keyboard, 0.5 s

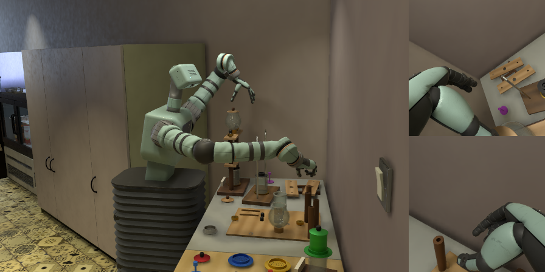R 387 496 1637, 5 79 61, 100 0 -8, 20, tips 13 17 104, 13 62 105, 5 36 62. L 176 245 2068, -11 99 0, -99 -11 -5, 81, tips 13 10 103, 18 -89 104, 3 -90 105. Base. Camera 697, -1 20 98, 100 3 0

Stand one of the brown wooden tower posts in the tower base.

R> d3 f37 s10 i4 e13 l1 x1
